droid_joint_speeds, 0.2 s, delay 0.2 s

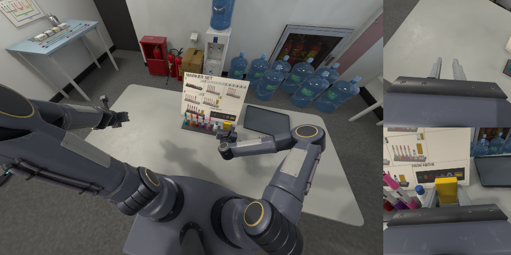R joints 22 76 35 119 6 -84 124, 543 -86 88, 94 1 -35, 1 -100 0, 44. L joints 50 3 5 125 25 2 130, 371 487 205, 55 27 -79, 44 -90 0, 25. Torso joints 499. Base. Head 14 56. Camera 41 18 761, 54 14 -83, 24 -97 0

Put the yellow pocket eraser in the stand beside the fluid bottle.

[0.01, 0.04, -0.04, -0.03, -0.04, 0.00, 0.01, 0.47, 0.00, 0.00, 0.00, 0.00, 0.00, 0.00, 0.00, 0.77, 0.000, 0.000, 0.000, 0.00, 0.00, 0.00]
